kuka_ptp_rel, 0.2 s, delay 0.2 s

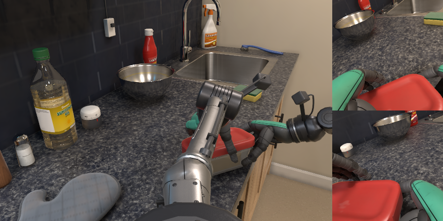R joints 27 114 -67 133 135 25 23, 402 -361 25, 52 59 -62, 75 -66 -1, 69, tips 15 7 125, 23 93 126, 6 89 125, -10 43 56, -22 42 51. L joints 88 -13 -90 66 68 -48 53, 439 -322 65, -19 -28 -94, -78 63 -3, 96, tips 15 16 121, 21 -109 122, 4 -110 123, -13 -110 120, -28 -107 100. Torso joints 277. Camera 278 208 429, 45 -77 -45, -87 -49 -3

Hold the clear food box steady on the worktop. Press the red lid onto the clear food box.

R: GRIP(54.3)
R: SET_thumb({thumb_x -1.3, thumb_y -0.2, thumb_z -0.8})
L: PTP_REL {A1 0.26, A2 0.83, A3 0.11, A4 1.57, A5 -0.33, A6 -0.42, A7 0.84}
